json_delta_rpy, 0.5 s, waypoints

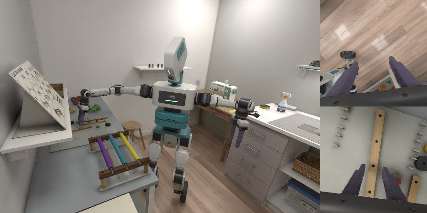R 284 -720 64, 21 -15 -97, -60 -80 0, 44. L 301 451 174, 0 0 -100, 97 26 0, 80. Base. Camera 1283 189 709, -91 -22 -35, -26 96 7

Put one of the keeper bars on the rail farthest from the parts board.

{"right": {"position": {"x": 6.4, "y": -3.4, "z": -40.0}, "rotation": {"roll": 0.0, "pitch": 0.0, "yaw": 0.5}}, "base": {"forward": 0.3, "left": -0.1, "turn_left": 0.0}}
